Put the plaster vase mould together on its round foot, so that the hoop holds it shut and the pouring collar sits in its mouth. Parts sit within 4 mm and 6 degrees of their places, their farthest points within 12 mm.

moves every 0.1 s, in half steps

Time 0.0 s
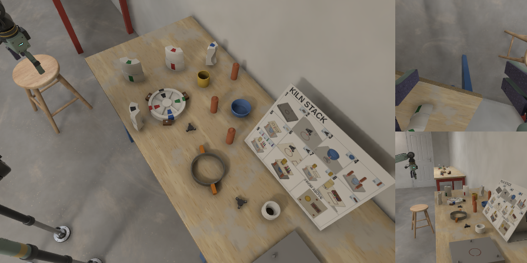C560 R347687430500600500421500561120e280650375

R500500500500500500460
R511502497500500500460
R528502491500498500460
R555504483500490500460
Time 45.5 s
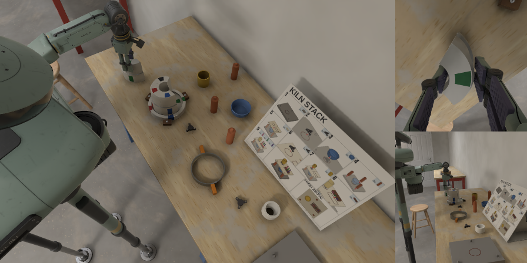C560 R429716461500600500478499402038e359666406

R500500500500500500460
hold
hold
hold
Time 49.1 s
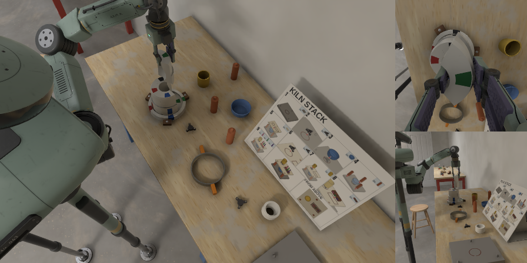C560 R473678432501600500584499555036e389651420

R549504466500560500500e537490511
R547508468500532500500e537494511
R534510480499514499500
R514508491
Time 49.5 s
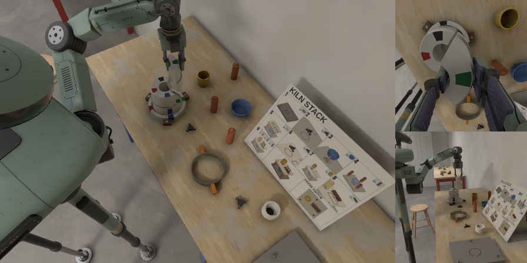C560 R482681426501600499596499527036e396650422

R501504499
hold
hold
R500516500
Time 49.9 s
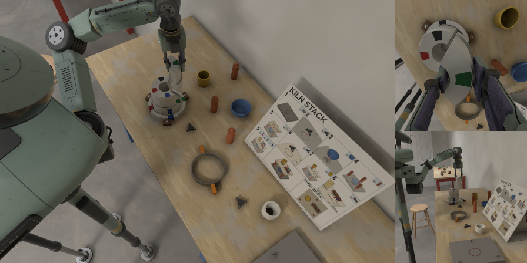C560 R482681425502600498596499527036e396651422

R497538500503500500500
R497558500e486524506
R497568500e486528506
R499574499e487532507
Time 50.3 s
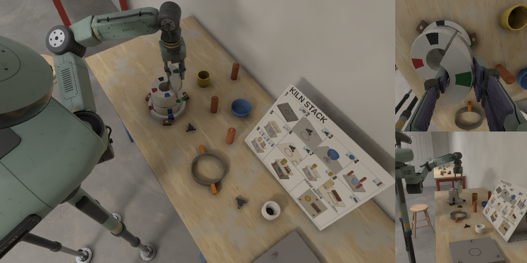C560 R482692425501600500596499527036e394656424

R499574499e487536507
R496564499e489532506
R493550499e489526503
R494536497e490518502
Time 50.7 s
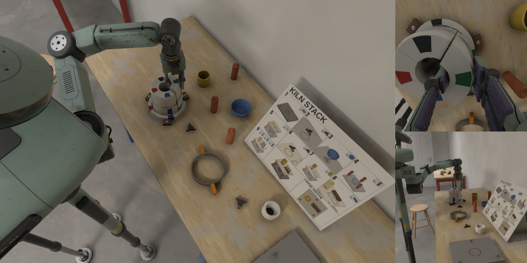C560 R481707425502600500596499527036e391663425

R494524497
R496516499
R500510500
hold
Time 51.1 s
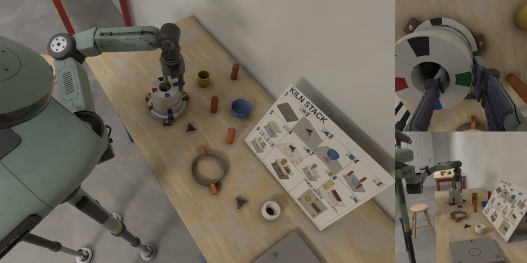C560 R480711425501600500596499527036e390665425

R500500500
R500500500
hold
R500502500500500500515
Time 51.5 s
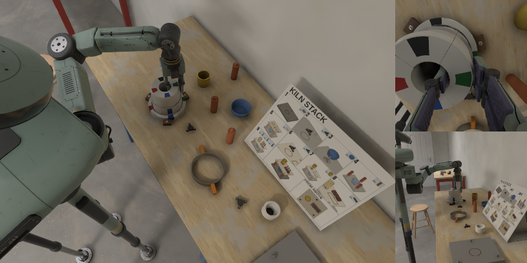C560 R480711425501600500596499527036e390665425

hold
hold
hold
hold
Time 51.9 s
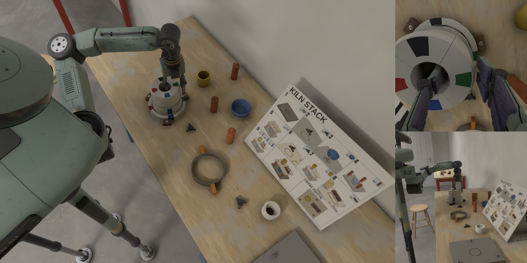C560 R480711425501600500596499527051e390665425

hold
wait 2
R500478500
R501456499
R504438490e511464494
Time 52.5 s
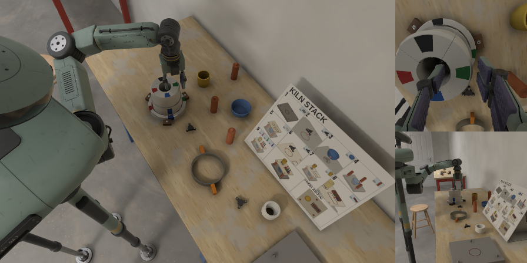C560 R480705425502600500596499527051e391663425

R511436477500500500485e517460494
R527446449e532460498
R542464419e548462502
R549484403500500503500e558462503
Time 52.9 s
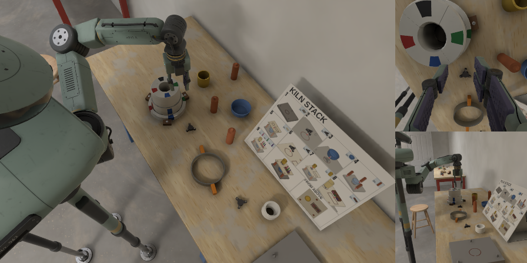C560 R487695412501600500596499527037e397655424

R550494396e567464503
R553500393499502501500e574466501
R553502393e585486507
R554504394e596502509
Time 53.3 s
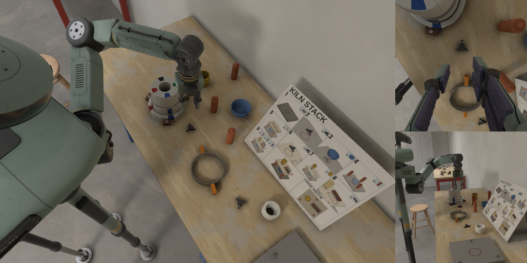C560 R497695390500600500596500526036e413648425

R552512397e599502504
R549530403e603520505
R542550416500502500500e593526504
R530578443e564532506
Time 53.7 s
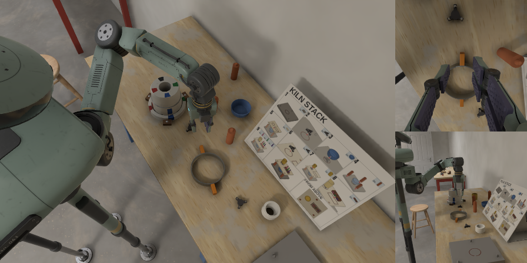C560 R507703371499600501597500525036e434651425

R515594470e533536509
R504592490e513538512
R501574499e503532511
R500546500e500524508
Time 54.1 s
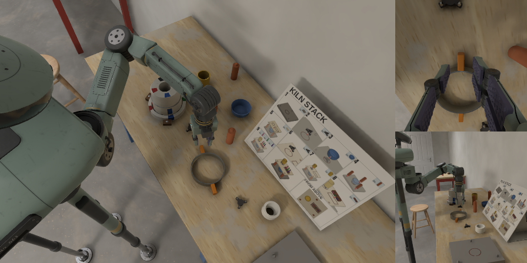C560 R508720368499600500597501525036e439658427

R499522501e499512504
R500508500e499502501
hold
hold
hold
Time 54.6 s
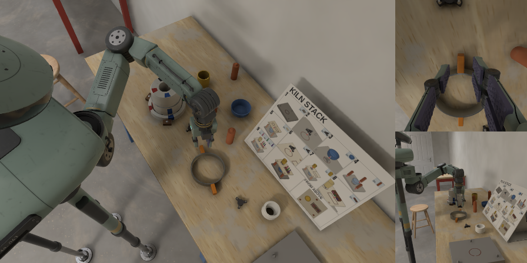C560 R508722368500600500597500525036e440660427

R499514501
R500530500
R500542500
R501542499
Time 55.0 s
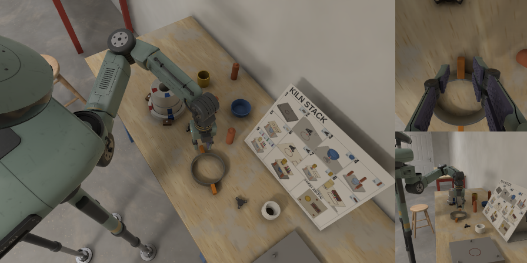C560 R508727368500600500597500525036e440662428

R500538497e501512504
R499534499499500499487
R499522501
R500514500
